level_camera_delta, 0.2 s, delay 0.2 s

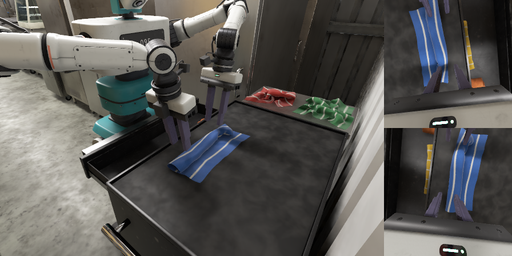R -34 363 505, 13 98 15, 78 -1 -62, 39. L 77 364 643, -11 98 -16, -77 2 64, 39. Base. Camera 1382, 0 53 85, 100 0 0

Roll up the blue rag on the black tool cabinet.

R498520486497500502497 L526521512502518497497 B500500500
